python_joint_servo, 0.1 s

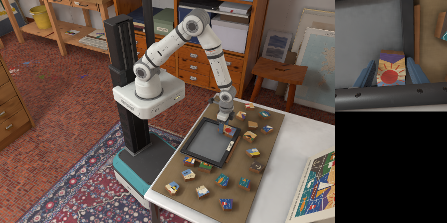R joints -20 38 120 0 21 4, 482 157 46, 0 0 -100, -27 96 0, 60. Torso joints 479. Base. Camera 1089 -761 1078, -58 50 -65, 68 73 -4
arm.servo_j([-0.354, 0.670, 2.094, 0.008, 0.375, 0.072])
arm.gripper.move(0.060)
torso.move(0.479)
base.move(0.000, 0.000, 0.000)

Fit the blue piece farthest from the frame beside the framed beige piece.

arm.servo_j([-0.354, 0.653, 2.097, 0.008, 0.389, 0.072])
